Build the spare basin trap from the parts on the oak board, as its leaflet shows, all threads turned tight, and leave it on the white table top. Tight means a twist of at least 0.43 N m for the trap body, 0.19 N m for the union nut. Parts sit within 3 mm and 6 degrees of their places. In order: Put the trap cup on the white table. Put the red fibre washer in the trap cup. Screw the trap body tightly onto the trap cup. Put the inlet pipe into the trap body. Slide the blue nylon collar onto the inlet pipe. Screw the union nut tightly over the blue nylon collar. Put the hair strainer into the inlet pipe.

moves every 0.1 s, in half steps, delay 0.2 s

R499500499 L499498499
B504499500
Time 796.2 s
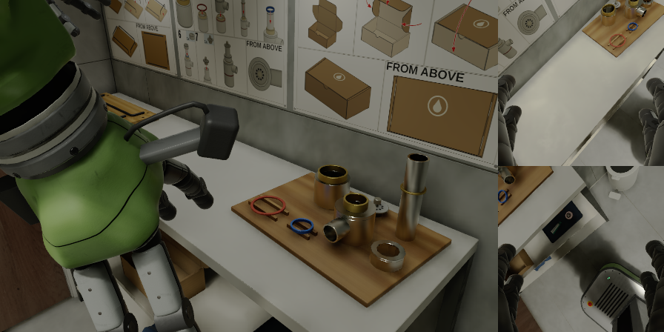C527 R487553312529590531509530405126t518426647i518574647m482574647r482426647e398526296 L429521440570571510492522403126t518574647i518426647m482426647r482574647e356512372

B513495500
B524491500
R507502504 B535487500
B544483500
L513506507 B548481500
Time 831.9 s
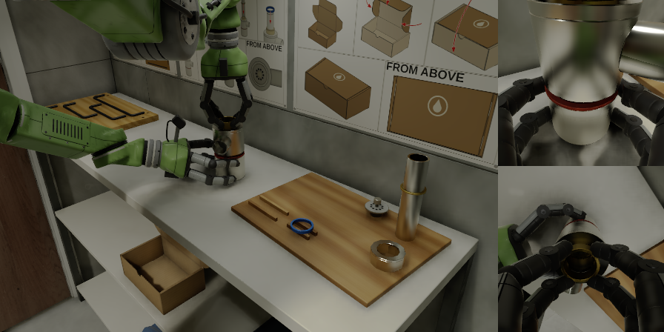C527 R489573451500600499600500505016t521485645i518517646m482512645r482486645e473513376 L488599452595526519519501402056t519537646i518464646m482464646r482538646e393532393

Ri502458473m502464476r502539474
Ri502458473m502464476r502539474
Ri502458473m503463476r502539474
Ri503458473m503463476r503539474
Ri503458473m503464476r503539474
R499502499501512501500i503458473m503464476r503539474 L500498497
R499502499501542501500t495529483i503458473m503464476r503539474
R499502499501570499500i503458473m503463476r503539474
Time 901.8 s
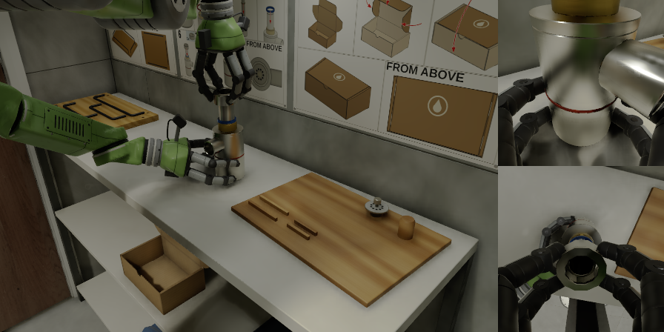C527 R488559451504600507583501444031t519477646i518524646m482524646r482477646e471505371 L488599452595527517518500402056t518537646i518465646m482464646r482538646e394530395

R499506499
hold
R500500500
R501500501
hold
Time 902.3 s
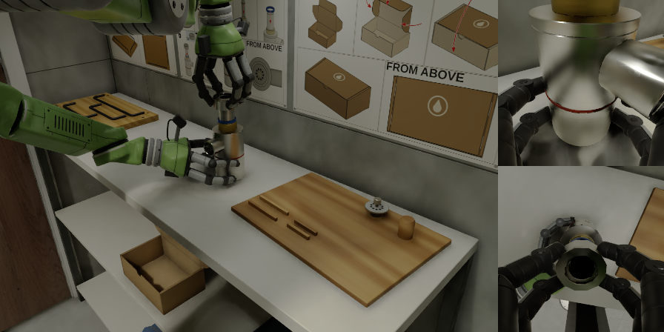C527 R488561451504600507583500444031t519477646i518524646m482524646r482477646e471505371 L488599452595527517518500402056t518537646i518465646m482464646r482538646e394530395

R501500499
R501502499496500504500
R500504500492500506500
R500502500492500506500
R500504497493500504500
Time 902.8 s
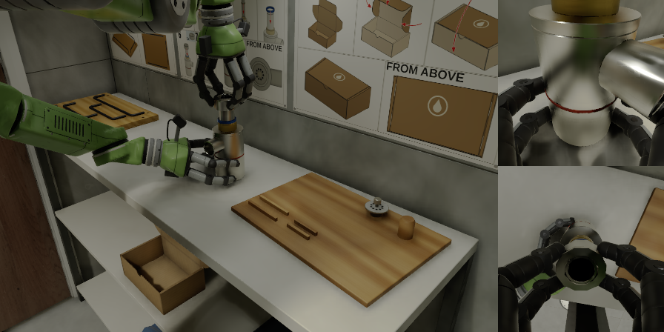C527 R489562452502600505583501444031t519477646i518524646m482523646r482476646e472504374 L488599452595527517518500402056t518537646i518465646m482464646r482538646e394530395

R500506497
R499508496
R499508496
R499508499
R500510500
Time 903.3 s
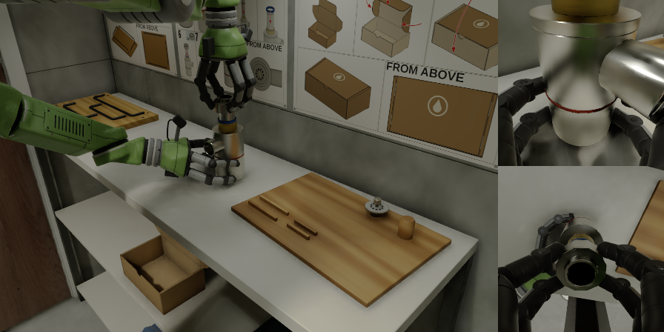C527 R489564451500600500583500444031t519477646i518524646m482523646r482476646e473503375 L488599452595527517518500402056t518537646i518465646m482464646r482538646e394530395

R499510499i501475490m501477491r501523492
R500510497
R500508497500494500500
R500506497500482500500
R499504499500474500500
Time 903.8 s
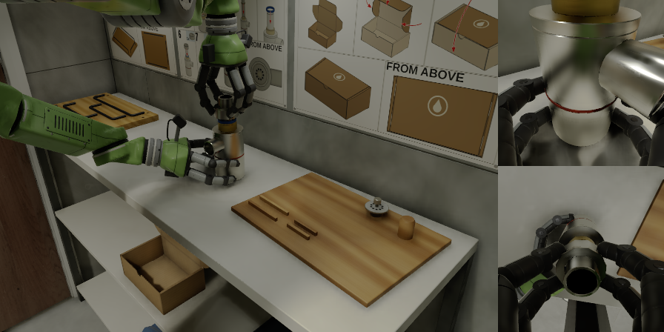C527 R489567452500600500583500444031t519477646i518524646m482523646r482476646e473504376 L488599452595527517518500402056t518537646i518465646m482464646r482538646e394530395

R499504499500472500500
R499504499500478500500
R499504499
R499504499500492500500
R500504497501482501500
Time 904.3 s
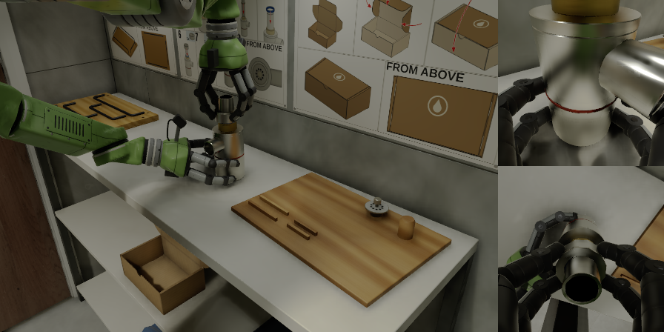C527 R489569452500600500593500463031t519477646i518524646m482523646r482476646e473504376 L488599452595527517518500402056t518537646i518465646m482464646r482538646e394530395

R500504497503474500500
R499502499501472499500
R499500499500472500500i501475491m501477492r501523492
R499500499500472500500i501475491m501477492r501523492
R500500497500472500500i501475491m501477492r501523492
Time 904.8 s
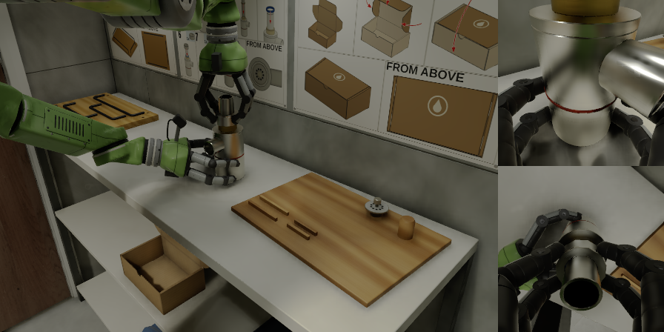C527 R488570452500600500598500482031t519477646i518524646m482523646r482476646e473504376 L488599452595527517518500402056t518537646i518465646m482464646r482538646e394530395

R501500496500472500500i501475490m501477491r501523492
R501498499500472500500i501475490m501477491r501523492
R500500500500472500500i501475490m501477491r501523492
R500500500500472500500i501475490m501477491r501523492
R497500497500472500500i501475491m501477492r501523492
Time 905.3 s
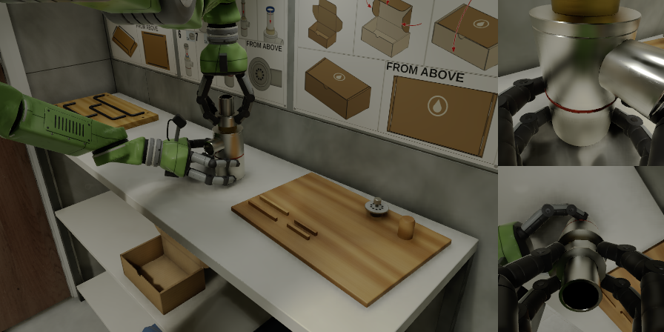C527 R489570452500600500600500509031t519477646i518524646m482523646r482476646e473503376 L488599452595527517518500402056t518537646i518465646m482464646r482538646e394530395

R497500497500478500500i501475491m501477492r501523492
R499502496i501475490m501477491r501523491
R500502497i501475490m501477491r501524491
Ri502475490m502477491r502524491
R499502499500498500500i502475491m502477492r502524492
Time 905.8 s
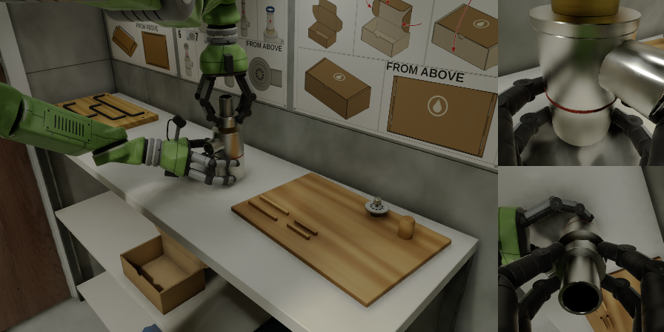C527 R489571452500600500596500527031t519477646i518524646m482523646r482476646e473502376 L488599452595527517518500402056t518537646i518465646m482464646r482538646e394530395

Ri502475491m502477492r502524492
Ri502475491m502477492r502524492
Ri502475491m502477492r502524492
Ri502475490m502477491r502524491
Ri502475490m502477491r502524491
Rt499516495i502476491m502477492r502524492
R500504497500516500500i502476491m502477492r502524492
R500504497500546500500i502476491m502477492r502524492
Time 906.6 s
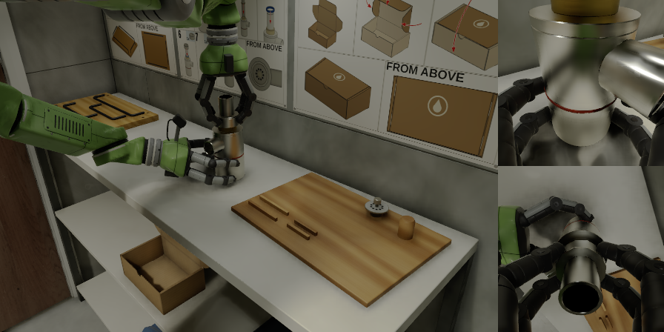C527 R489571452500600500596500528031t519477646i518524646m482523646r482476646e473502376 L488599452595527517518500402056t518537646i518465646m482464646r482538646e394530395

R499504499500574500500i502476490m502477491r502524491
R499504499500596500500i502476490m502477491r502524491
R500504497500606500500i502476491m502477492r502524492
R500504497500610500500i502476491m502477492r502523492
R501504499500610500500i502476491m502477491r502524491
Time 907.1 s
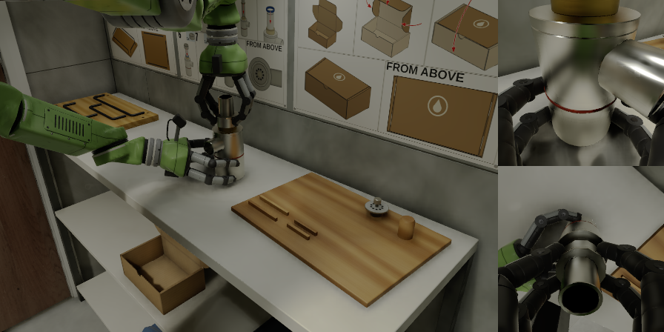C527 R489571452500600500591500458031t518476646i518524646m482523646r482476646e473505376 L488599452595527517518500402056t518537646i518465646m482464646r482538646e394530395

R500504497500610500500i502476491m502477491r502524491
R500504497500610500500i502476491m502477491r502524491
R501504499500610500500i502476491m502477491r502524491
R500504497499612501500i502476491m502477491r502524491
R500504497499612501500i502476491m502477491r502523491
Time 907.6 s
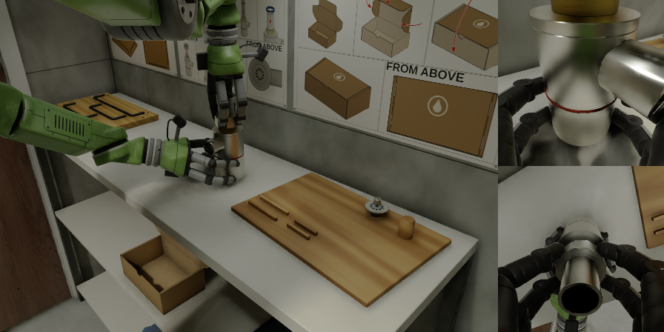C527 R489571452500600501511501401031t518477646i518524646m482523646r482476646e473508376 L488599452595527517518500402056t518537646i518465646m482464646r482538646e394530395

R501504499500610500500i502476491m502477491r502523491
R501504496500610500500i502476491m502477491r502523491
R501504496499610501500i502476491m502477491r502523491
R500504497499610501500i502476491m502477491r502523491
R500502497500610500500i502476491m502477491r502523491
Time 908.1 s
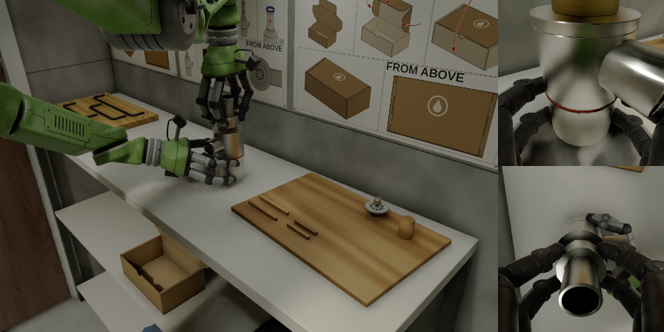C527 R489571452500600501420500440031t518477646i518524646m482524646r482476646e473511376 L488599452595527517518500402056t518537646i518465646m482464646r482538646e394530395

R500502494500610500500i502476491m502477491r502523491
R500504494499610501500i502476491m502477491r502523491
R500504497499610501500i502476491m502477491r502523491
R499502496499612501500i502476491m502477491r502523491
R499502496500612500500i502476491m502477491r502523491
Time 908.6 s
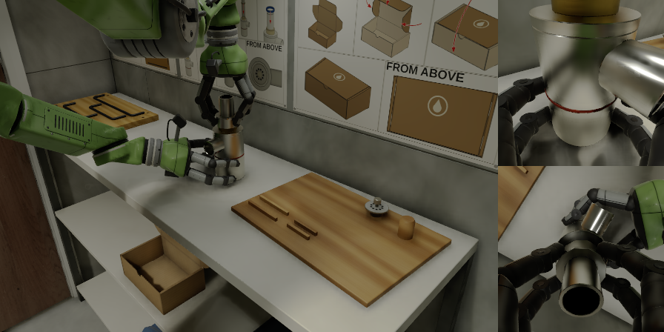C527 R489571452500600500408500538031t518477646i518524646m482523646r482476646e473513376 L488599452595527517518500402056t518537646i518465646m482464646r482538646e394530395

R500504497500610500500i502476491m502477491r502523491
R499502496500610500500i502476491m502477491r502523491
R499502496501610501500i502476491m502477491r502523491
R499504499501608501500i502476491m502477491r502523491
R500502497499602501500i502476491m502477491r502523491
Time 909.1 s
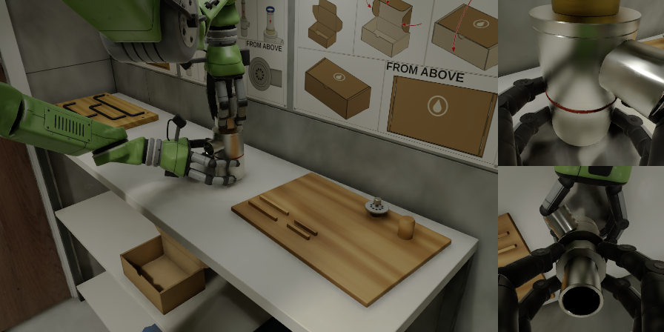C527 R489571452500600501487499599031t518477646i518524646m482523646r482476646e473515376 L488599452595527517518500402056t518537646i518465646m482464646r482538646e394530395

R499502496499590501500i502476491m502477492r502523492
R499502499500566500500t500509497i501486496m501487496r501513496
R499496499500530500500t500501500i500499500m500499500r500501500
R497494497500508500500t500499500i500501500m500501500r500499500
R499492499t500499500i500501500m500501500r500499500
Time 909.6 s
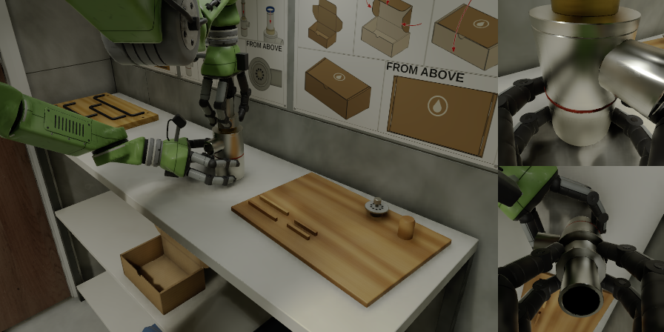C527 R489571452500600500553500585033t519476646i518524646m482524646r482476646e473515376 L488599452595527517518500402056t518537646i518465646m482464646r482538646e394530395

R500492497500486500500t500498500i500501500m500501500r500498500
R500494497501456499500t500498500i500502500m500502500r500498500
R500498497501428499500t500495500i500504500m500504500r500496500
R500498497500410500500i500504500m500506500r500496500
R500498497500400500500
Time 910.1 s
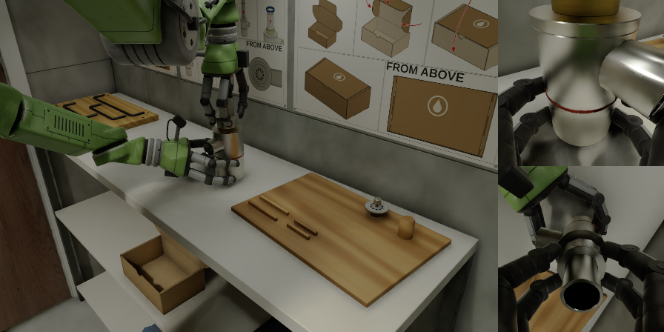C527 R488570451500600500526500597040t519472647i518528647m482528646r482472646e473515376 L488599452595527517518500402056t518537646i518465646m482464646r482538646e394530395

R500500497500398500500m500502500
R500498497500396500500
R501498499500396500500
R501498499500396500500
R500498497500398500500
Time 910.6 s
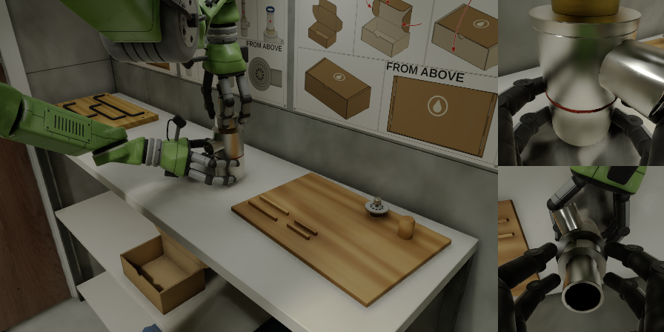C527 R489570451500600500434500575046t519469647i518531647m482532646r482469646e473514376 L488599452595527517518500402056t518537646i518465646m482464646r482538646e394530395

R500500497500398500500
R500498500500396500500
R500498500501396499500e500484503
R500498497501398499500
R499500496500398500500
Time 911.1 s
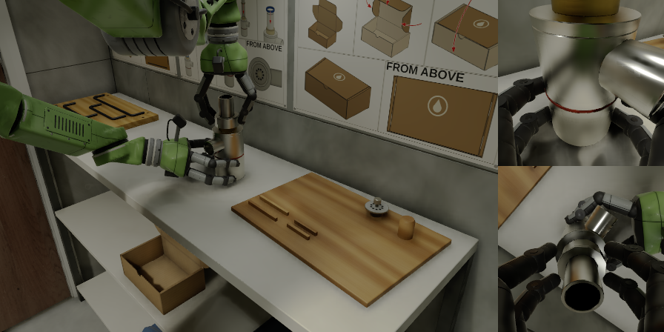C527 R489570452500600500401500486046t519469647i518531647m482532646r482469646e473511376 L488599452595527517518500402056t518537646i518465646m482464646r482538646e394530395

R500498500500396500500
R500498500500396500500
R499498499500396500500
R499500499501398499500
R499500499501396499500
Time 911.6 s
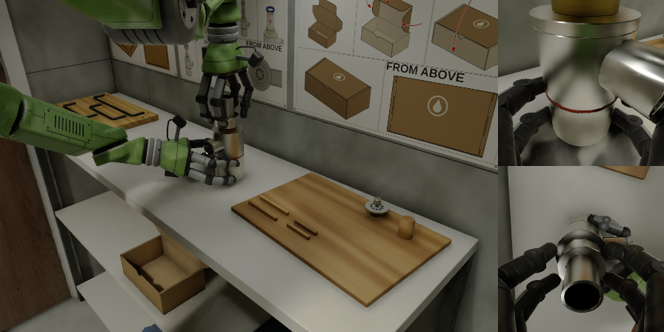C527 R489570452500600500457500410046t519469647i518531647m482532646r482469646e473508376 L488599452595527517518500402056t518537646i518465646m482464646r482538646e394530395

R500498497500398500500
R500498497500398500500
R499500499500396500500
R499498499501396501500
R499498499501398501500
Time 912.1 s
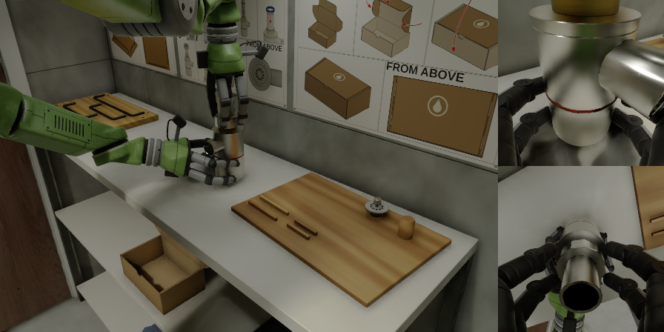C527 R489570452500600500552500414046t519469647i518531647m482532646r482469646e473506376 L488599452595527517518500402056t518537646i518465646m482464646r482538646e394530395

R499500496500398500500
R499500499501396499500
R499500499501396499500
R499500496500404500500
R499502496500414500500
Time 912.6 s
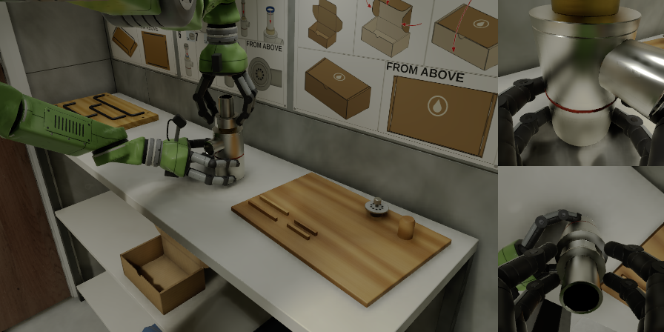C527 R489571452500600500600500496046t519469647i518531647m482532646r482469646e473503376 L488599452595527517518500402056t518537646i518465646m482464646r482538646e394530395

R500502497500438500500
R500498497500472500500
hold
R500500497500500500500
hold
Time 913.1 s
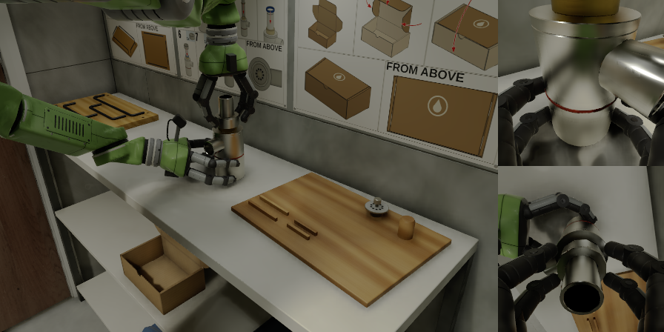C527 R488571452500600500591500541046t519469647i518531647m482532646r482469646e473502376 L488599452595527517518500402056t518537646i518465646m482464646r482538646e394530395

Rt500505500i500495500m500496500r500505500
hold
R501500499t500505500i500495500m500496500
Rt500505500i500495500m500496500r500505500
Rt500502500i500495500m500496500r500505500
Rt499500500i500495500m500496501r500500501
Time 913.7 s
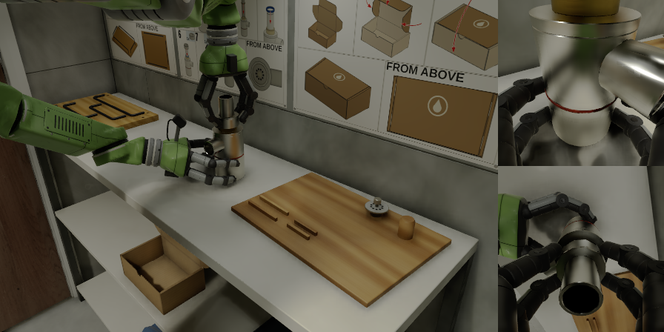C527 R489571452500600500591500541035t519475647i518526647m482527646r482474647e473502376 L488599452595527517518500402056t518537646i518465646m482464646r482538646e394530395

R500500497500514500500t500501500i500499500m500500501r500501500
R499500499500542500500t500508498i500491497m500492498r500510497
R499500499500570500500t500516495i500482494m500483494r500520493
R500498497500590500500t500520493i500475490m500475490r500526490
R500498497500600500500
R500498497500604500500
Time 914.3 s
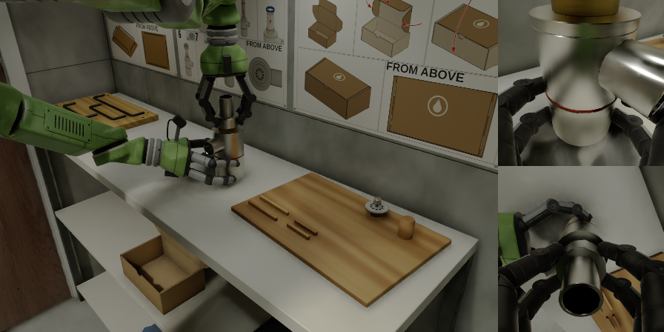C527 R489571452500600500600500503032t518476647i518524646m482525646r482476646e473504376 L488599452595527517518500402056t518537646i518465646m482464646r482538646e394530395

R500498497500604500500
R500498497500604500500
R500498497500602500500
R499498499500602500500
R499498499499602499500
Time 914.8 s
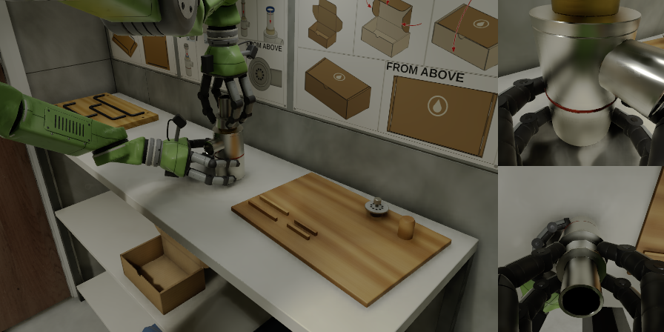C527 R489572452500600500558500418031t519477646i518524646m482524646r482477646e473507376 L488599452595527517517500402056t518537646i518465646m482464646r482538646e394530395

R500498497500604500500
R500498497500604500500
R499496499500604500500
R499498499500604500500
R499498499499604501500
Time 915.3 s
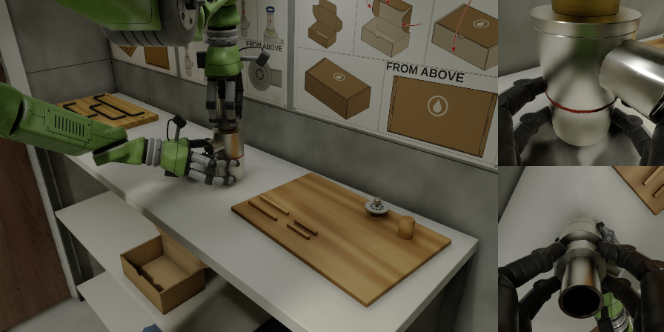C527 R489572452500600500464500407031t519477646i518524646m482525646r482477646e473510376 L488599452595527517518500402056t518537646i518465646m482464646r482538646e394530395

R500496497499602501500
R500498497500602500500
R499498499500604500500
R499496499500604500500
R499496499500602500500
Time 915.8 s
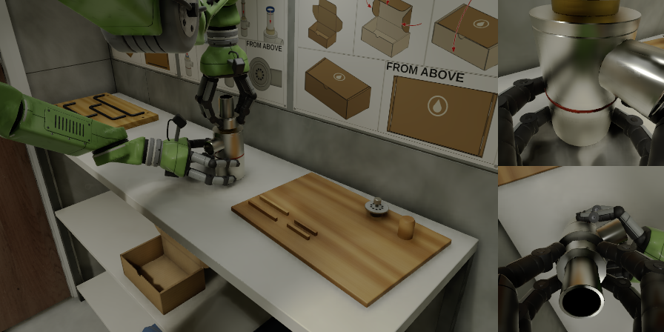C527 R489572452500600500402500479031t519477646i518524646m482525646r482477646e473512376 L488599452595527517518500402056t518537646i518465646m482464646r482538646e394530395

R499496499500604500500
R499498499501604501500
R500498497501604501500
R500496497500602500500
R499496499500604500500
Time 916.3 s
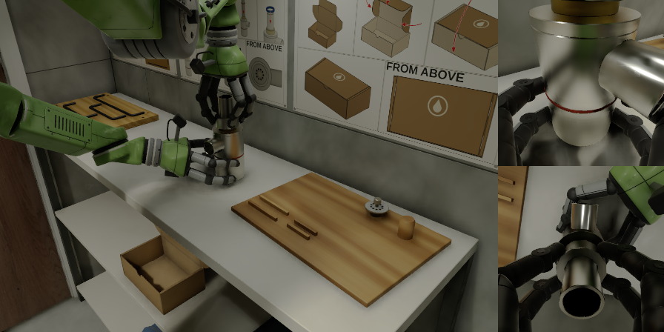C527 R489572452500600500428500570031t519477646i518524646m482524646r482477646e473514376 L488599452595527517518500402056t518537646i518465646m482464646r482538646e394530395

R499496499500604500500
R500496497500602500500
R500498497501598499500
R500496497501586499500
R500496497500562500500t500510497i500486496m500486496r500513496
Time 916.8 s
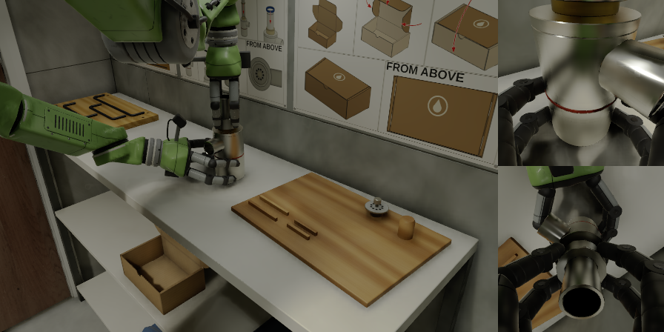C527 R489572452500600500518500598031t519477646i518524646m482525646r482477646e473515376 L488599452595527517518500402056t518537646i518465646m482464646r482538646e394530395

R500496500500530500500t500501500i500499500m500499500r500501500
Rt500499500i500501500m500501500r500499500
R500494497t500499500i500501500m500502500r500499500
R500494497501486501500t500499500i500502500m500502500r500499500
R500494497500456500500t500498500i500502500m500502500r500498500
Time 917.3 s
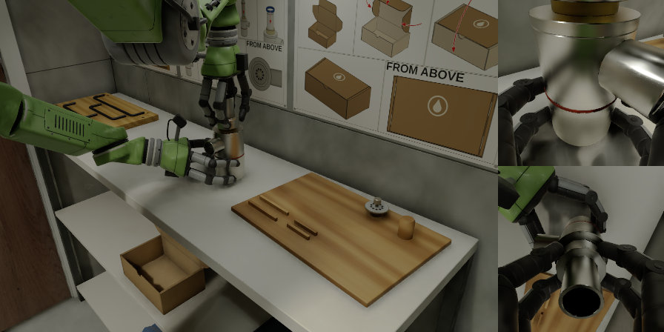C527 R489572452500600500553500585035t519475647i518525647m482526647r482475647e473515376 L488599452595527517518500402056t518537646i518465646m482464646r482538646e394530395

R500496497500428500500t500495500i500505500m500504500r500495500
R497500497500410500500t499494500m500503500r500495500
R499500496500402500500t500497500i500503500
R500498497500398500500m500501500r500499500
R500498497500396500500
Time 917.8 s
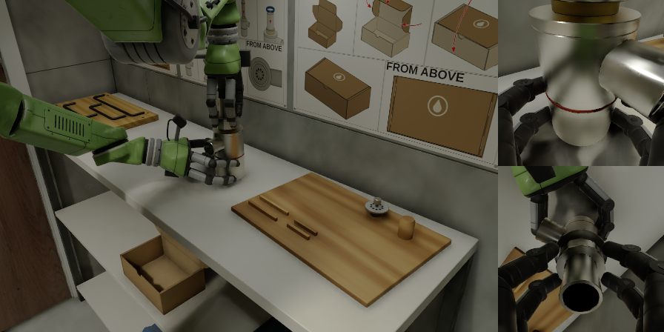C527 R489571452500600500497500600045t519469647i518530647m482530646r482469647e473514376 L488599452595527517518500402056t518537646i518465646m482464646r482538646e394530395

R500500497500396500500
R499500499500396500500
R499498499500396500500
R499498499500398500500e500484503
R500500497500398500500
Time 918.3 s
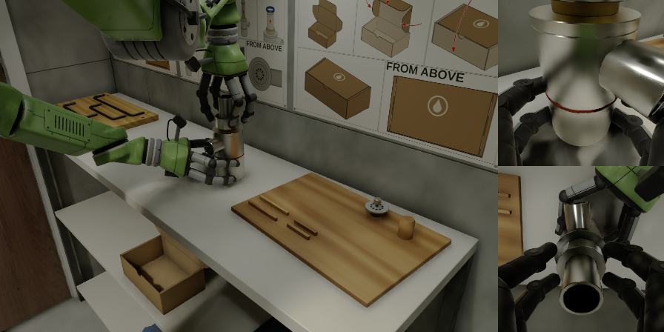C527 R489571452500600500415500552046t519469647i518531647m482530646r482469647e473513376 L488599452595527517518500402056t518537646i518465646m482464646r482538646e394530395

R500498497500396500500
R500498497500396500500
R500498497500398500500
R500498497501398499500
R499498499501396499500
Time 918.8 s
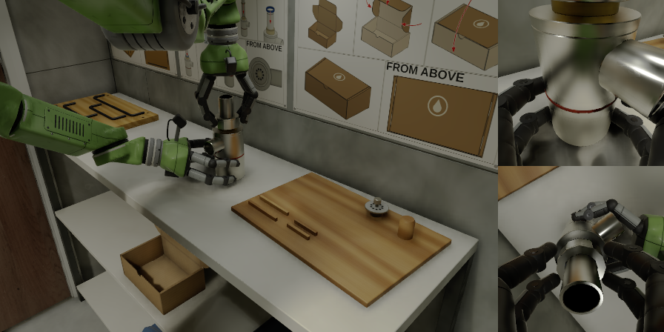C527 R489571452500600499409500458046t519469647i518531647m482530646r482469647e473510376 L488599452595527517518500402056t518537646i518465646m482464646r482538646e394530395

R499498499500396500500
R500498497500396500500
R500500497500396500500
R499498499500396500500
R499498499500398500500
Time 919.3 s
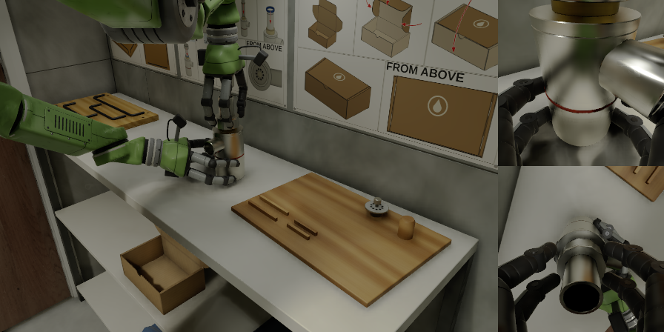C527 R489571452500600500486500401046t519469647i518531647m482530646r482469647e473508376 L488599452595527517518500402056t518537646i518465646m482464646r482538646e394530395

R500498497500398500500
R500498497500398500500
R500500497501396501500
R500500497501396501500
R500500497500396500500
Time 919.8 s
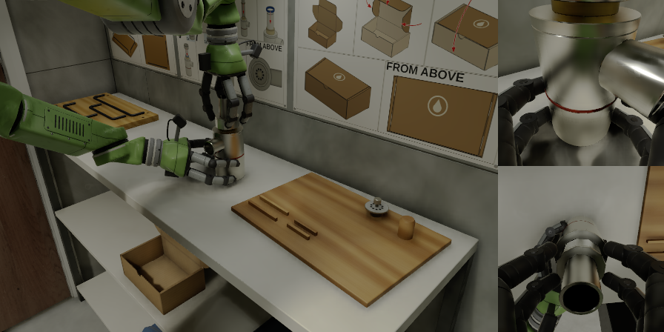C527 R489571452500600500575500434046t519469647i518531647m482530646r482469647e473505376 L488599452595527517518500402056t518537646i518465646m482464646r482538646e394530395

R499500499500396500500
R499500499500404500500
R500502497500416500500
R500500497500438500500
R500500497500470500500
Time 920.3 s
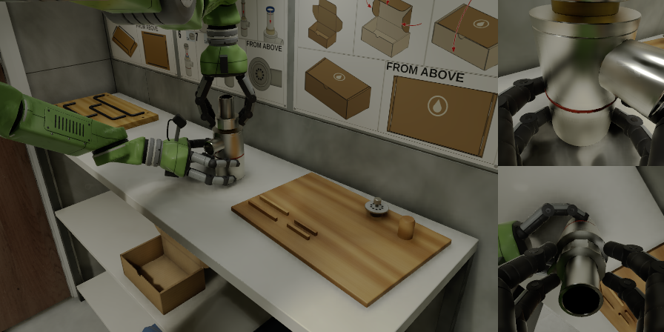C527 R489571452500600500597500522046t519469647i518531647m482530646r482469647e473502376 L488599452595527517518500402056t518537646i518465646m482464646r482538646e394530395

hold
hold
R499496499t500503500i500498500m500498500r500503500
R500496497501502499500t500506500i500495500m500495500r500505500
Rr500505500
